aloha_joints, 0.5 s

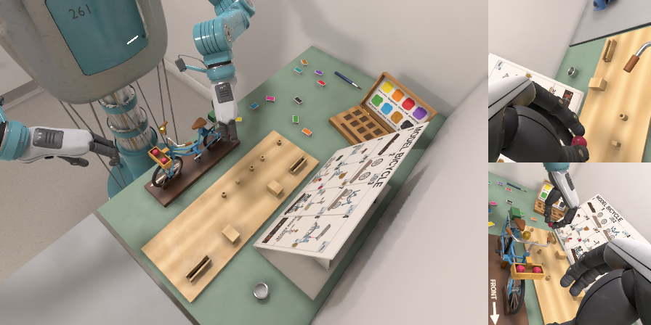R joints 60 80 -73 127 90 -35 -6, 371 -220 233, -3 23 -97, 67 73 15, 45, tips 15 17 125, 24 77 125, 6 77 125. L joints 45 21 -54 107 26 -80 24, 481 52 176, 7 10 -99, -83 56 0, 9, tips 15 -35 124, 24 -59 125, 6 -59 125. Torso joints 404. Base. Camera 797 -277 735, -34 43 -84, 74 67 5
[0.780, 0.374, -0.936, 1.860, 0.455, -1.399, 0.410, 0.09, 0.015, -0.035, 0.124, 0.024, -0.059, 0.125, 0.006, -0.059, 0.125, 1.046, 1.398, -1.279, 2.218, 1.567, -0.609, -0.102, 0.47, 0.015, 0.017, 0.125, 0.024, 0.077, 0.125, 0.006, 0.077, 0.125, 0.404, 0.000, 0.000, 0.000]

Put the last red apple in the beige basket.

[0.833, 0.025, -1.059, 1.875, 0.184, -1.805, 0.761, 0.00, 0.016, -0.041, 0.123, 0.023, -0.056, 0.124, 0.006, -0.057, 0.125, 1.046, 1.399, -1.279, 2.218, 1.568, -0.608, -0.104, 0.47, 0.016, 0.017, 0.125, 0.024, 0.077, 0.125, 0.006, 0.077, 0.125, 0.404, 0.000, 0.000, 0.000]
